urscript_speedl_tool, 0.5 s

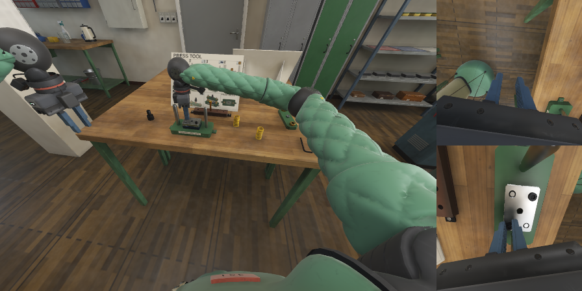R -151 385 616, 0 100 1, 15 0 -99, 12. L -449 284 392, 0 100 0, 30 0 95, 26. Camera 1315, 0 69 73, 100 0 0

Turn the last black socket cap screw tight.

speedl(in_tool([-0.001, 0.001, 0.000, 0.00, 0.00, -0.59]), a=5) # right
rq_move(205) # right
speedl(in_tool([0.000, -0.001, 0.000, 0.00, 0.00, 0.00]), a=5) # left
rq_move(195) # left
